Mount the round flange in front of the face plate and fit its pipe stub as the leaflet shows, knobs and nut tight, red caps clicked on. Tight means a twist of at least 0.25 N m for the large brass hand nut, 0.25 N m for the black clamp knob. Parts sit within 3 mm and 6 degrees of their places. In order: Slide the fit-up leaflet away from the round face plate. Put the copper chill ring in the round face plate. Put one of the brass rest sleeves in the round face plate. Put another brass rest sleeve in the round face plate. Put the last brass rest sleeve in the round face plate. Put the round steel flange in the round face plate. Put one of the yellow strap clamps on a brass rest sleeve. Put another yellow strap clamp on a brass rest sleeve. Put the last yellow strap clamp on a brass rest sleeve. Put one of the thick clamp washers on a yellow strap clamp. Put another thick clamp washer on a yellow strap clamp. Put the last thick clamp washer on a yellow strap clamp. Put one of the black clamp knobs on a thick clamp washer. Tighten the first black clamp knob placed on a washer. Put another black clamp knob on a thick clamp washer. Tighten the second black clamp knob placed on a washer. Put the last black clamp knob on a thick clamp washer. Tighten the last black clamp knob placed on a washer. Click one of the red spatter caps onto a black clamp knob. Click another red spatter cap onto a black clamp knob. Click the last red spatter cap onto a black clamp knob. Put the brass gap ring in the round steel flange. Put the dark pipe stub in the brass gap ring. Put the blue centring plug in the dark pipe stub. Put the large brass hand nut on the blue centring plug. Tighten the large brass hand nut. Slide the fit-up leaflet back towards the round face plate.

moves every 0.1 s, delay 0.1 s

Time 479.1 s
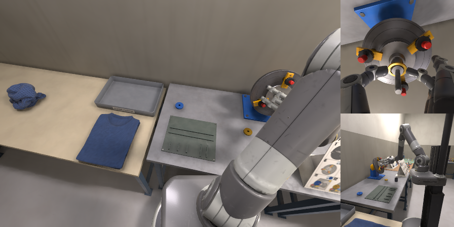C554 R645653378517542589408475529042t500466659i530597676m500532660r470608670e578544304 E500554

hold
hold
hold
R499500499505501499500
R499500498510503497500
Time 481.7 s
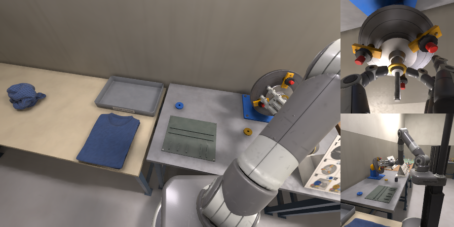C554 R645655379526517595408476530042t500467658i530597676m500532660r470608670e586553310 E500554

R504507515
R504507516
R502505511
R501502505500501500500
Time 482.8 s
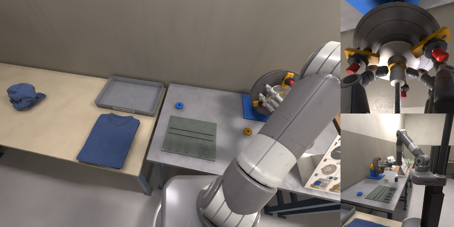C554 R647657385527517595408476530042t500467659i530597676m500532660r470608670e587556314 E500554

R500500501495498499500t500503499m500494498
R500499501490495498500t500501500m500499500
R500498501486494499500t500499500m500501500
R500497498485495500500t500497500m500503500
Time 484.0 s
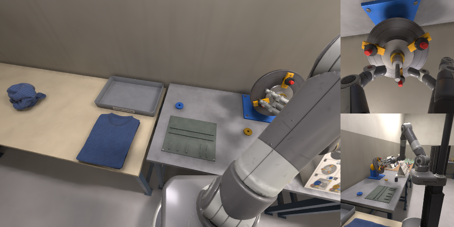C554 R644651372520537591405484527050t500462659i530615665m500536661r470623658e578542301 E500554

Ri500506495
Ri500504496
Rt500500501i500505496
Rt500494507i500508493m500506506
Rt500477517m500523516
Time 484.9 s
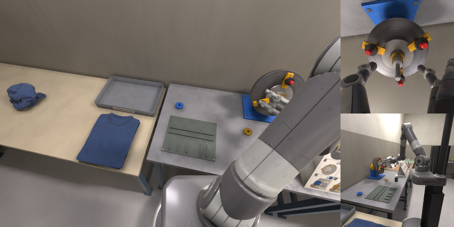C554 R644651372520537591405484527136t500419678i530625657m500579680r470624657e578542301 E500554

Rt500492498m500508498
hold
R499500499t500502499m500497499
R497500492499499499500t500511500m500488500
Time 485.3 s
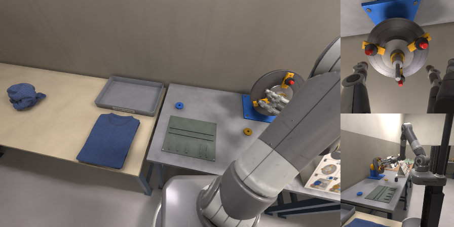C554 R644651372520537591405484527152t500408676i530625657m500590678r470624657e578542301 E500554

R494500484496498498500t500511500m500488500
R489506476491495495500t500510499m500489500
R484515470484490491500t500508499m500489500
R482520469478485488500t500507500m500489500
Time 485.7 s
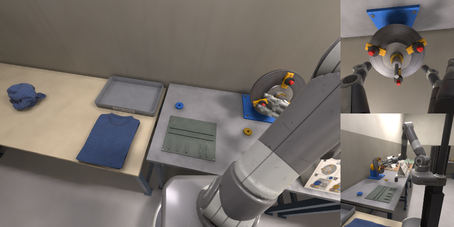C554 R640653363517545588403492522130t500421676i530625657m500575678r470624657e575539296 E500554

R481523469475482487500t500506500m500489500
R482523471474479488500t500507500m500489500
R483522474474477489500t500507500m500489500
R485521476475475490500t500508500m500489500
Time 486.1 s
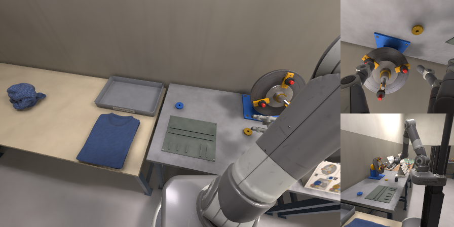C554 R633662351507568573401513497111t500428676i530625657m500562678r470624657e570536293 E500554

R485521475475474492500t500509500m500488500
R484523473476472494500t500509500m500488500
R483525472477472496500t500509500m500490500
R482527473479474499500t500509500m500495500
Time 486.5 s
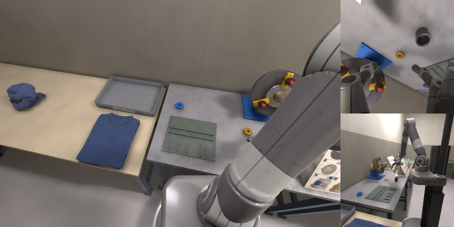C554 R624674337492591540416516448085t500438677i530625657m500546678r470624657e567536297 E500554

R482528474482477500500t500509500m500497500
R486526481488483501500t500509500
R490523488493490501500t500510500
R495518494496495501500t500500499m500497499
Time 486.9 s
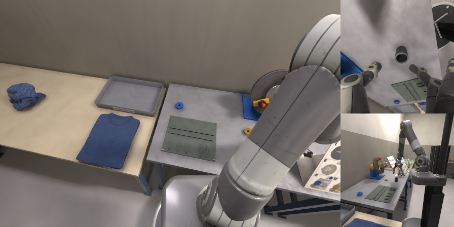C554 R617686327484597516436502423071t500448677i530625657m500542678r470624657e569541306 E500554

R498512499t500502499i500496503m500492499r500497503
R499506501t500505499i500499500m500499500r500501500
R500502500t500505500i500501499m500502501
Rt500501500m500503500r500501499
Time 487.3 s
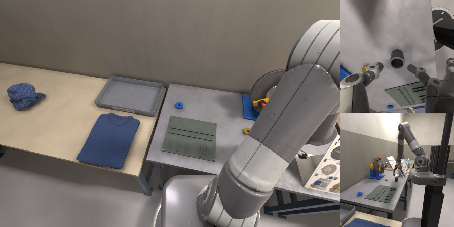C554 R616690326483598513439500421063t500452676i530622659m500538678r470624658e570543308 E500554

R500500500t500503500m500502500
Rt500502500
Rr500503497
Rr500503497
hold
R500501500
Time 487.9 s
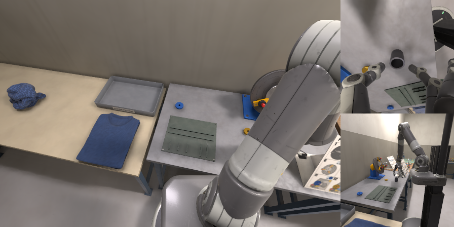C554 R616690326483598513438500421062t500456676i530625657m500541678r470622659e570543308 E500554

R499508500
R498516500
R497520500
R497520501
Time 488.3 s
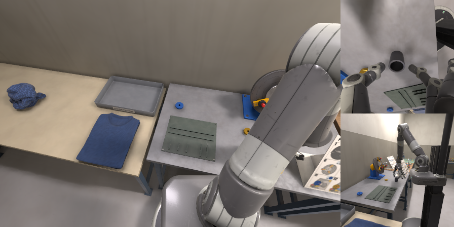C554 R615696326483598513438499421062t500456676i530625657m500541678r470622659e573546311 E500554

R498517500
R499512501
R500506500
hold
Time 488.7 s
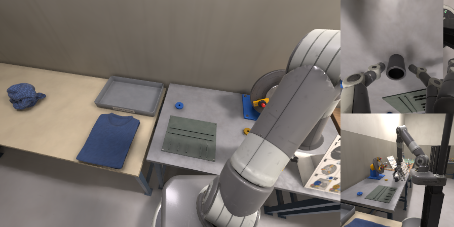C554 R615702326483598513439499421062t500456676i530625657m500541678r470622659e576549314 E500554

hold
hold
Rt500504500m500496500r500503497
Rt500505500m500495500
Rt500505500m500495500
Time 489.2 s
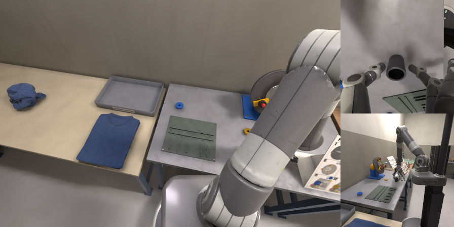C554 R615702326483598513438500421057t500458676i530625657m500538678r470622660e576549314 E500554

Rt500505500m500495500r500503497
Rt500505500m500495500
Rt500505500m500495500
Rt500501500m500495500
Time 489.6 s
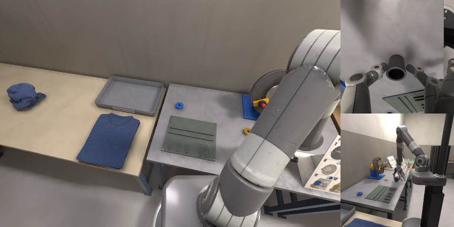C554 R615702326483598513438500421046t500463676i530625657m500533678r470621660e576549314 E500554

Rt500499500m500495500
Rt500504499i500499501m500495499
Rt500512497i500494505m500485495r500501499
Rt500520495i500493506m500475491r500497503
Rt500521494i500492506m500472490r500493505
Ri500492506m500472490r500492506
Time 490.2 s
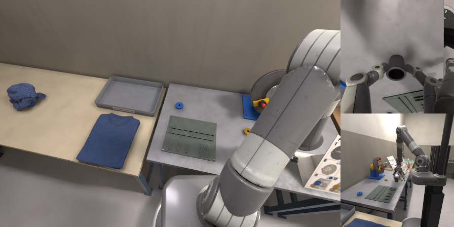C554 R615702326483598513438500421041t500465676i530619661m500530678r470618663e576549314 E500554

R500498500t500520494i500492506r500492506
R500489500i500492505r500492505
R501477501501501499500i500492505m500471489r500494504
R505466505506503499500i500492505
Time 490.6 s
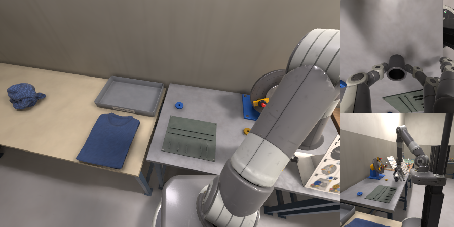C554 R615699326483598513438500421041t500465676i530609668m500530678r470608670e573546311 E500554

R510458509511506499500i500492505r500495503
R516456512516509499500i500492504r500496502
R518457516522511500500i500493504
R519459517528513501500i500494503r500498501
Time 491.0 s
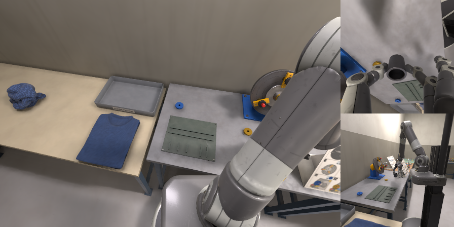C554 R620681331488593533430516430041t500465675i530599674m500530678r470603673e570537296 E500554

R520459517531514501500r500497502
R520459518533515502500
R520460519534514503500
R521460519533512503500r500500499
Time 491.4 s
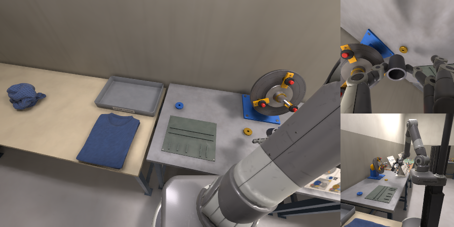C554 R628665339496572569419537456041t500465675i530595676m500530678r470600674e573535287 E500554

R521462519530511504500
R519466518525508503500r500500499
R516473518520506502500r500496502
R512484517513504502500
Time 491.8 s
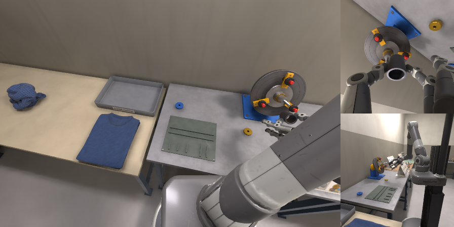C554 R638646349507534594411546490041t500465675i530595676m500530678r470599674e583538285 E500554

R508493516507502501500
R505501518
R504508521501500500500
R505511524501500500500
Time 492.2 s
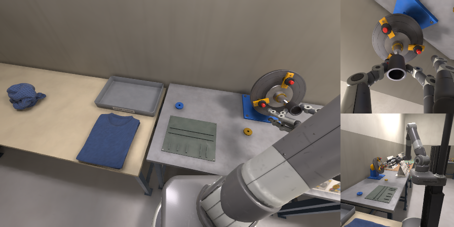C554 R641644357509525596411545497041t500466675i530595676m500530678r470596676e586542290 E500554

R505511524
R503508518
R501505511e504504504
R501502505
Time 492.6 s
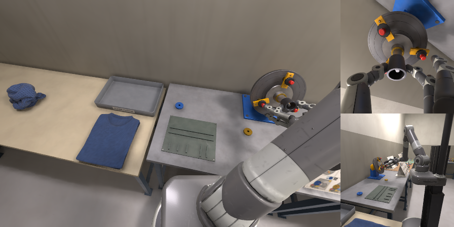C554 R643649366509525597411545497041t500466675i530595676m500530678r470596676e589546294 E500554

hold
hold
hold
hold
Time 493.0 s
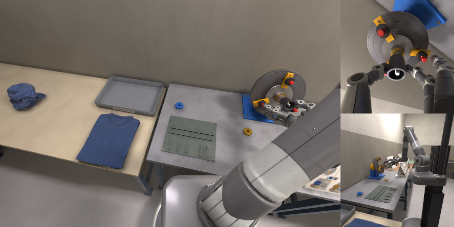C554 R643649367509525597411545497041t500466675i530595676m500530678r470596676e589546294 E500554

hold
R500500501503498500500
R500501502506496501500
R501503503505497501500
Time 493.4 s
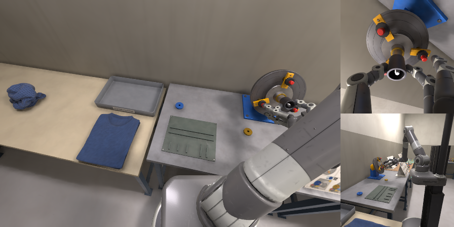C554 R643649368506521598410544496041t500466675i530595676m500530678r470596676e593548295 E500554

R501502505
R500501505
R501501505
R501502504
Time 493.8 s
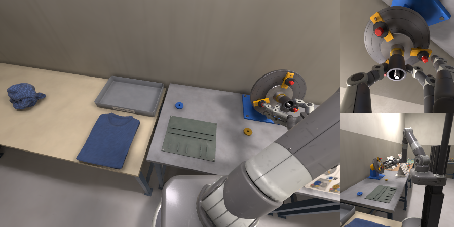C554 R644650370505519598410544496041t500466675i530595676m500530678r470596676e595550296 E500554

R501502504
R501501505
R501501505
R501502505
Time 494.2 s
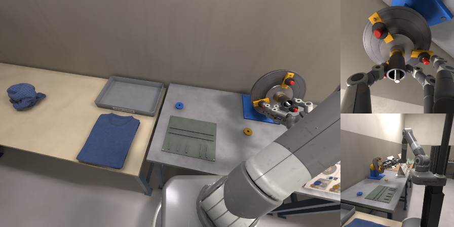C554 R644651372505519598410544496041t500466675i530595676m500530678r470596676e595551297 E500554

R501501505
R501501505
R501501504
R501501504
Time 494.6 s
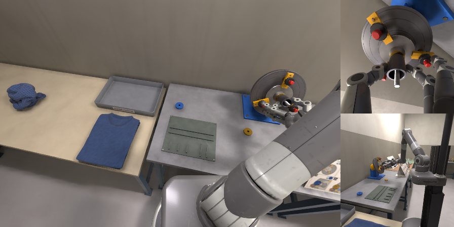C554 R645652374505519598410544496041t500466675i530595676m500530678r470596676e595552299 E500554

R501502505
R501502505
R501501504
R500500502
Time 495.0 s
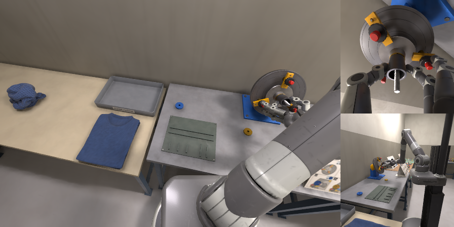C554 R645653376505519598410544496041t500466675i530595676m500530678r470596676e596553300 E500554

R500499499
hold
R500499500
hold
hold
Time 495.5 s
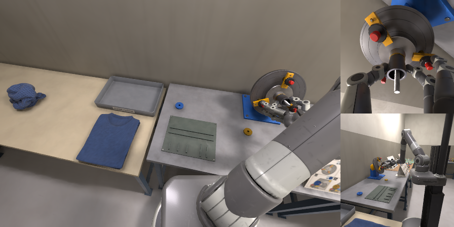C554 R645653376505519598410544496041t500466675i530595676m500531678r470595676e596553300 E500554

hold
Rt500514496m500477493r500499500
Rt500505499m500492498
Rt500499500m500501500r500501500
Rt500498500m500501500r500501500
Rt500496500m500502500
hold
Rt500498500
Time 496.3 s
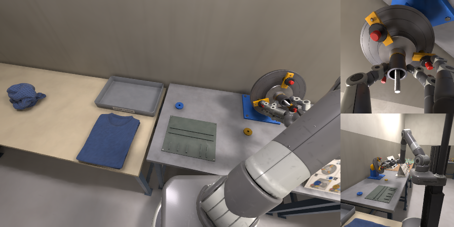C554 R645653376505519598410544496048t500463675i530595676m500534678r470596676e596553300 E500554

Rt500500499
R499500498t500501500
R498496491
R496492483t500500501i500508496m500502500r500508496
R494491482499500499500t500499501i500517491r500516491
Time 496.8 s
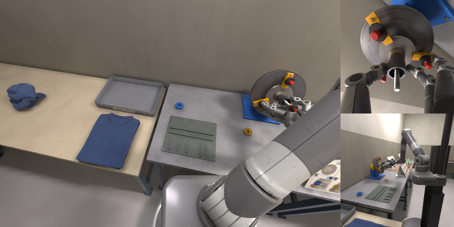C554 R644652373505519598410544496048t500463675i530595676m500534678r470596676e595551298 E500554

R491492486498499498500i500517490r500517490
R482492493496498495500i500515490r500515490
R473492498494497491500i500512491r500512491
R462493505491495486500i500511491r500510492
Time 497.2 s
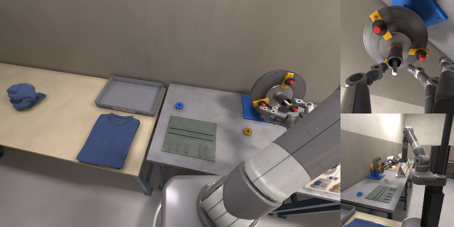C554 R638648368505523597413549493051t500462676i530615665m500536678r470616665e587544294 E500554

R455496511487493483500r500507494
R452501515485491482500
R452504517484489481500i500502498
R454508518483487481500r500501499
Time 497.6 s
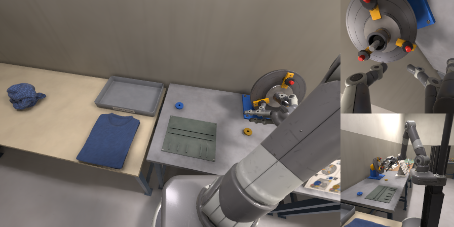C554 R621648372502538593428565476051t500462676i530623658m500536678r470624658e573536292 E500554

R455511519482486482500
R456514520482485483500
R457516520482484483500
R457518520481482485500r500502498
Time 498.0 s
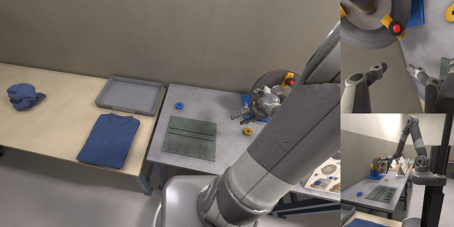C554 R599654381497563578461571441051t500462676i530624657m500536678r470623658e557531289 E500554

R459518520482482486500
R464518518484483488500
R468516516486485491500
R470516515487485493500
